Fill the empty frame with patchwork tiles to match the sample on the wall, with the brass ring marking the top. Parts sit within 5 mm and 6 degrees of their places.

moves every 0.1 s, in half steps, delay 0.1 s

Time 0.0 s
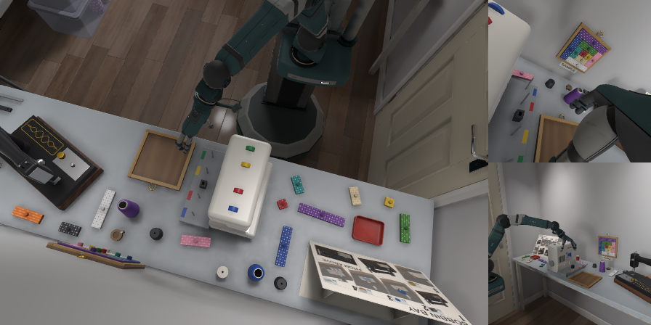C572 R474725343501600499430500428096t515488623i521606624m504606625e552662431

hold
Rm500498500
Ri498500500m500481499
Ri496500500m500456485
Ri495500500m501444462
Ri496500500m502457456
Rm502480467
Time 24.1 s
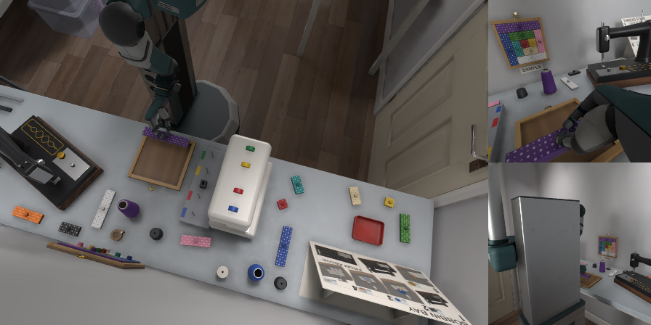C572 R438763358537567435413499450001t516536625i515561626m507544567e435647382

R470512404t501509497i501491497m500500497
R471512410502500502500m500500497
R476516419502500502500i501491497m500501498
R479520433
R482524449
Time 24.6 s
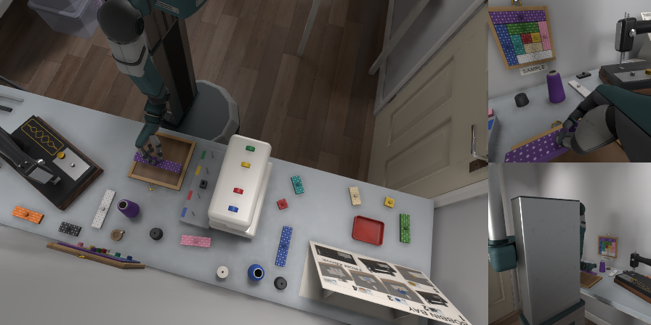C572 R432768335537568437414499449001t517536624i516560625m507545563e435646382

R486528464
R491528479
R496524491
R498514498t500508498i501492498m500500499
Rt500505499i501495499m500500501
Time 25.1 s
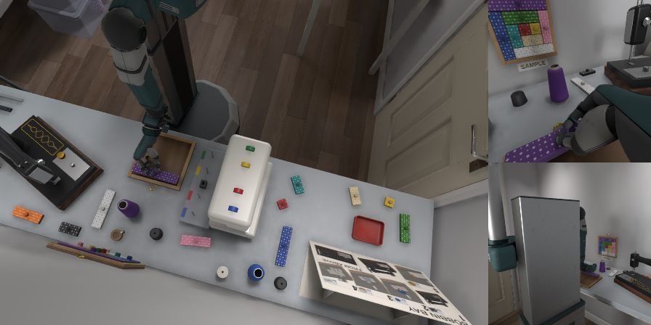C572 R430774330536568437414499449002t517536624i516560625m507545563e435653382

Rt500504499i500496499m500499502
Rm500499503
R500500500m500499503
R500502500497500503500
R498506502493498506500
R498510502
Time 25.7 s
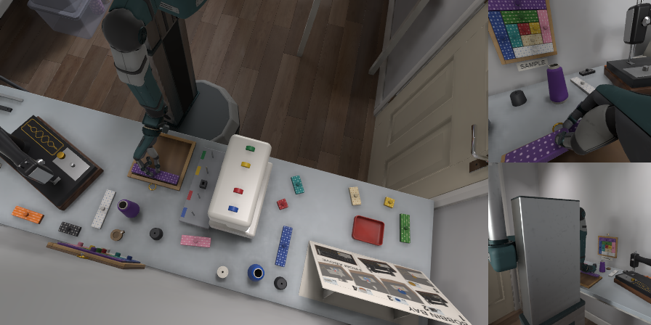C572 R430774330536568436414497449002t516536625i515561626m507544566e435654382

R500512500
R500512498498500500500
R500512500
R500508500
R500502498
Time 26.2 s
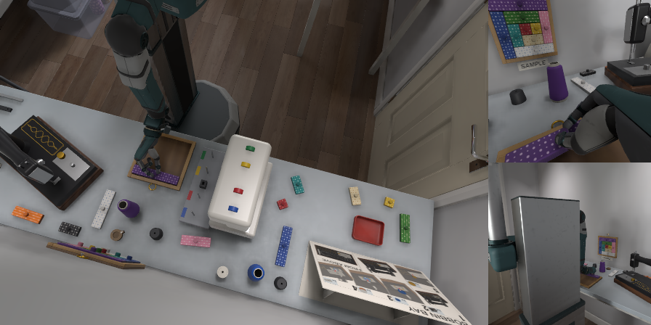C572 R430777330535567434414495449002t516536625i515561626m507544567e435658382

R498502498
R497500497
hold
hold
R500500500
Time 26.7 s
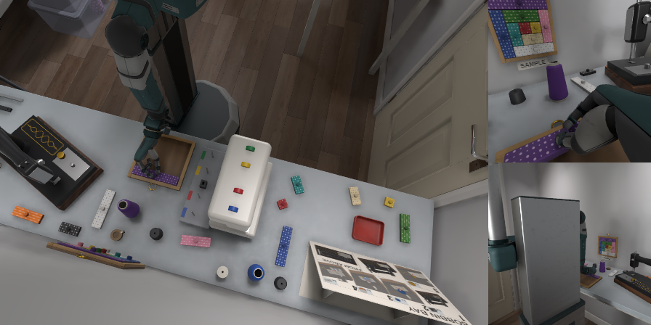C572 R429778329535567434414495449002t516536625i515561626m507544567e435658382

hold
Rt500503499i501496499m500500501
Rt500501500i500499500
Rt500499500i500501500m500500499
Rt500497500i499503500m500500499
Rt500495500i499505500
Rt500491500i500507500m500500502
Rt499493500i500504500
Rt499496500
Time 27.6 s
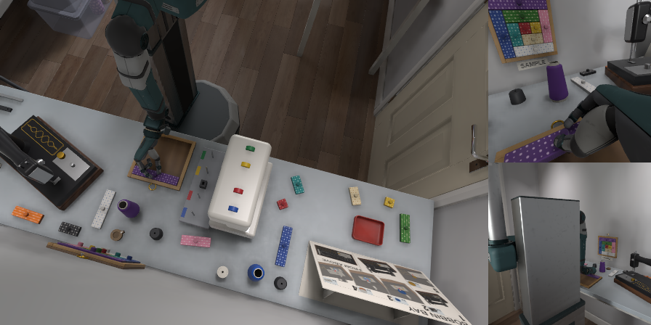C572 R429778329535567434414495449012t516529625i515567626m507544567e435658382

Rm499500502
Rm499500502
R500498500i500499500
R500480500t499500499m500500502
R500460502m500500502
R501436504m500500502
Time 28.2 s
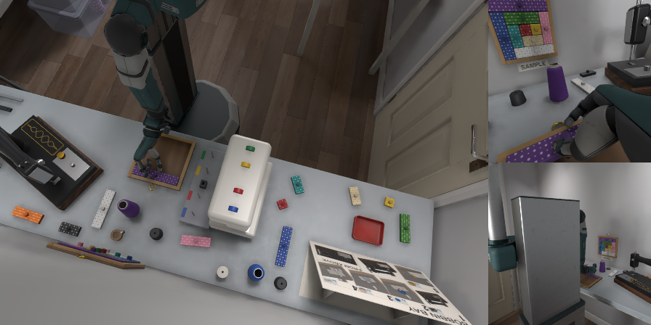C572 R429774329535567434414495449014t515527624i515567626m506543571e435654382

R501420504m500500502
R501404506500500498500m500500502
R502396508502502498500t500500501m500500502
R502390510502502498500m500500502
R504388507501502496500
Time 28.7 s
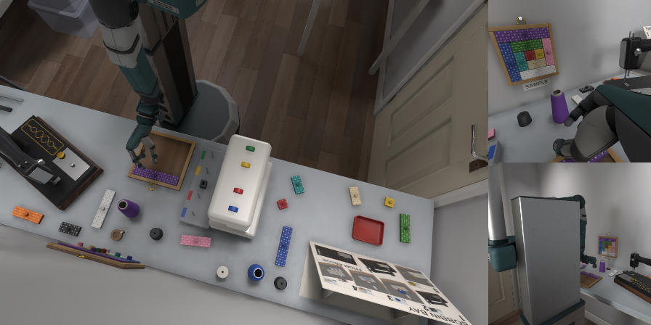C572 R429748332535567434414496450014t515526625i515567626m506543573e435629385

R504390507
R504390507501502496500
R504394507
R504398507502502498500
R503410505
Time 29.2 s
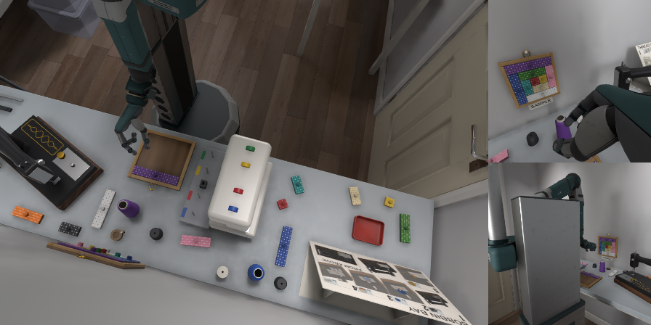C572 R430720334536566434413499451013t515527625i515567626m506543574e439601398

R503422505500500498500
R503436503
R501448504
R500470502500500500500
hold
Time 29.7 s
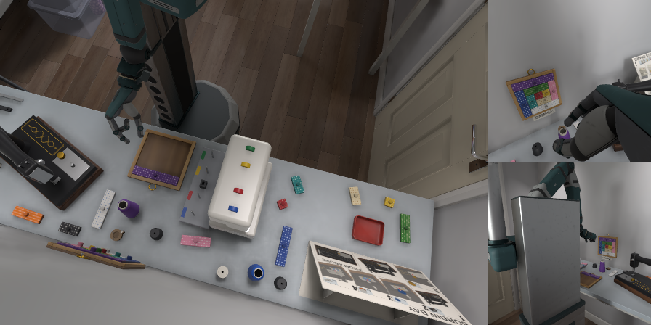C572 R430705335536566434412500452013t515527625i515567626m506543574e442588409

hold
hold
hold
B504500499
B510500499
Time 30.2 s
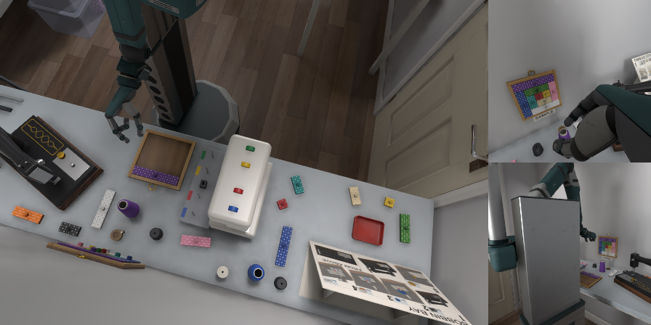C572 R430705335536566434412500452013t515527625i515567626m506543574e442588409

B518500497
B526500496
B533500495
B540500494
B546500492
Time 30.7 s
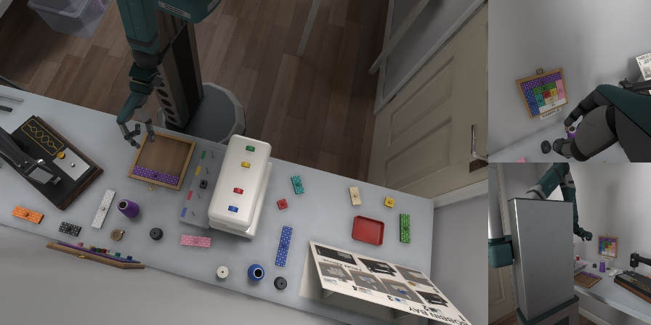C572 R442705329535566434412500453013t515527625i515567626m506543574e455588403

B552499492
B557499491
B562499492
B566500492
B570500492
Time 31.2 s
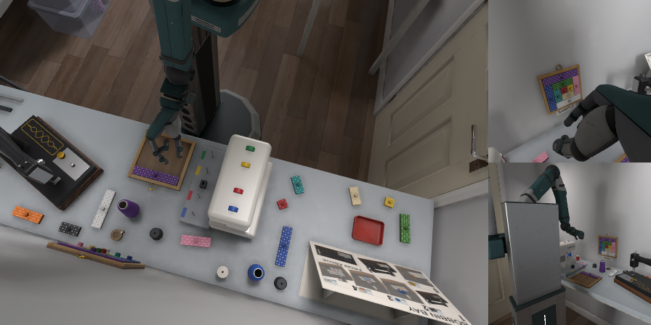C572 R465705316533566433410500456013t515527625i515567626m506543574e480588389

B572499490
B574499488
B574499490
B574499491
B573499490
